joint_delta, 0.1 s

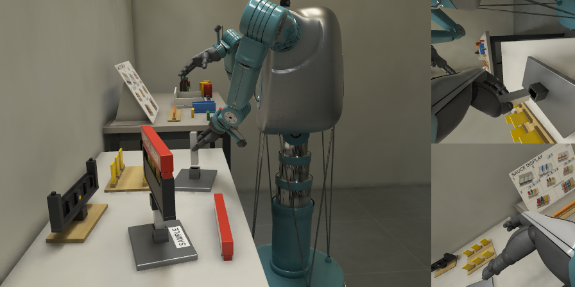R joints 54 22 -57 140 24 -94 133, 399 33 1101, 17 86 -48, 88 -35 -31, 96, tips 15 -12 123, 21 106 124, 4 106 125. L joints -14 99 -47 130 87 27 -94, 314 323 881, 75 6 -66, -8 100 0, 17, tips 16 -32 124, 21 -64 125, 4 -64 125. Torso joints 337. Base. Camera -3 1486 1216, 20 -94 -26, -98 -21 -1

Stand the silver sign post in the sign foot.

L501495500500521493480485t501486496i500508497m500506498
